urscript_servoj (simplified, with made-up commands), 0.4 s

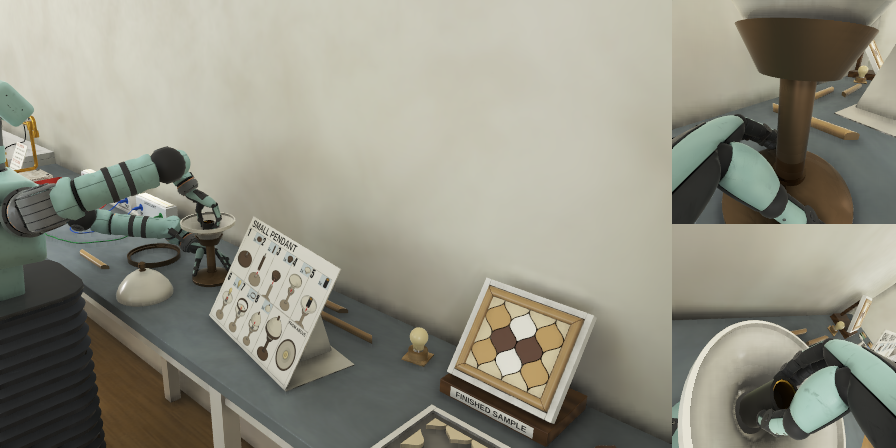R joints 104 46 -96 93 -144 119 -89, 539 -177 180, 2 1 -100, 42 -91 0, 30, tips 13 18 104, 18 61 105, 3 62 105. L joints 60 1 -43 44 101 -42 10, 536 -179 26, -33 -69 -64, -86 50 -9, 81, tips 13 12 103, 18 -89 104, 3 -92 105. Torso joints 283. Base. Camera -429 -1727 845, 65 67 -35, 72 -70 0
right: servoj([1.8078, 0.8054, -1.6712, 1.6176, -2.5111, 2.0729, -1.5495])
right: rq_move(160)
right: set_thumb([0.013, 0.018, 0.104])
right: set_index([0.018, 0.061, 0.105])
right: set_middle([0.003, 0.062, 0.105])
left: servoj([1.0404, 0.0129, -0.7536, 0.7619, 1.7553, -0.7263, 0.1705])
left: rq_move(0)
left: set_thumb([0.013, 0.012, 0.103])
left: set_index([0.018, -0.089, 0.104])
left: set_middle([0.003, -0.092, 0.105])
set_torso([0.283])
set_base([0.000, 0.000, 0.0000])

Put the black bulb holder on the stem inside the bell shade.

right: servoj([1.8280, 0.5795, -1.7613, 1.1134, -2.3401, 2.4603, -1.3020])
right: rq_move(207)
right: set_thumb([0.014, 0.034, 0.100])
right: set_index([0.017, 0.053, 0.104])
right: set_middle([0.004, 0.055, 0.103])
left: servoj([1.0387, 0.0087, -0.7529, 0.7488, 1.7549, -0.7245, 0.1609])
left: rq_move(16)
left: set_thumb([0.005, 0.001, 0.105])
left: set_index([0.018, -0.089, 0.105])
left: set_middle([0.000, -0.080, 0.107])
set_base([0.000, 0.000, 0.0003])
